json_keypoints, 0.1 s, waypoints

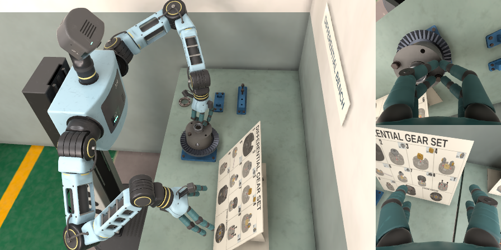R 468 -340 260, 69 19 -70, 27 -96 0, 112, tips 18 -66 131, 19 65 131, -19 65 132, -19 -66 131. L 409 131 140, 0 0 -100, 46 89 0, 0, tips 18 9 129, 19 -7 129, -19 -13 131, -19 13 131. Base. Camera 576 -836 1223, -16 64 -75, 99 14 -8
{"right": {"points": [385.8, -363.2, 344.2, 450.8, -277.0, 260.0, 485.8, -404.0, 260.0], "thumb": [18.5, -65.5, 131.2], "index": [18.6, 65.5, 131.0], "middle": [-18.6, 65.3, 131.6], "ring": [-18.6, -65.8, 131.2]}, "left": {"points": [408.4, 130.6, 259.9, 413.2, 139.5, 139.9, 404.1, 121.7, 139.9], "thumb": [18.4, 8.5, 129.5], "index": [18.6, -7.0, 128.9], "middle": [-18.6, -12.7, 131.0], "ring": [-18.6, 12.6, 130.8]}, "base": [0.0, 0.0, 0.000]}

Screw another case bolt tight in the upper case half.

{"right": {"points": [386.3, -362.5, 344.3, 451.2, -276.6, 260.0, 486.1, -403.1, 260.1], "thumb": [18.4, -65.7, 131.2], "index": [18.6, 65.2, 130.9], "middle": [-18.6, 64.3, 132.0], "ring": [-18.6, -64.7, 131.4]}, "left": {"points": [417.3, 138.8, 256.5, 425.1, 143.9, 136.5, 407.7, 134.1, 136.6], "thumb": [18.4, 5.5, 128.5], "index": [18.6, -2.0, 126.9], "middle": [-18.6, -1.7, 127.0], "ring": [-18.6, 2.6, 126.8]}, "base": [0.0, -0.1, 0.000]}
